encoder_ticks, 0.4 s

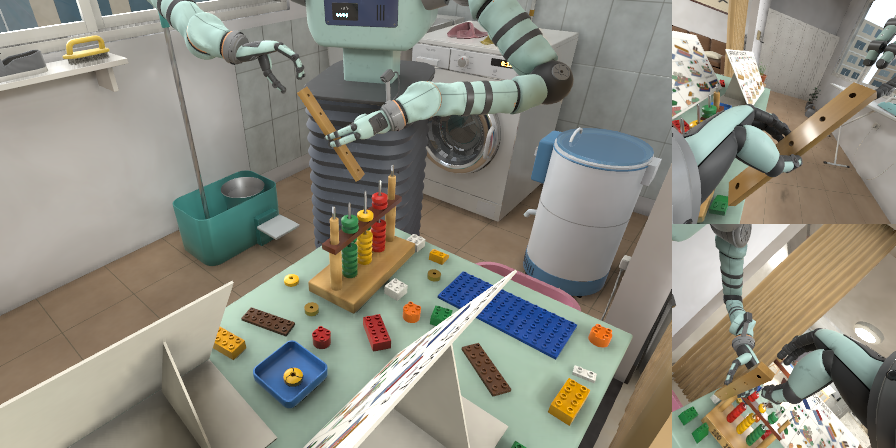R joints 83 72 -94 119 5 28 58, 385 -55 1054, 2 61 -79, 3 79 61, 42, tips 13 12 105, 20 66 105, 5 66 105. L joints 22 51 -49 124 29 -28 105, 385 40 942, -4 -89 -45, -100 5 -1, 24, tips 13 -21 104, 20 -58 105, 6 -58 105. Torso joints 294. Base. Camera 1230 371 1320, -77 -31 -55, -35 94 -3
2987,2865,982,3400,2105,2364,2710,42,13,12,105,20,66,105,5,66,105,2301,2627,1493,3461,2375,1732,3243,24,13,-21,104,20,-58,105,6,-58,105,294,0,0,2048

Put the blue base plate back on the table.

3134,2939,811,3455,2063,2249,2858,41,13,12,105,19,66,105,5,66,105,2377,2704,1494,3547,2470,1564,3289,9,16,-50,93,18,-43,101,5,-45,100,294,0,0,2048
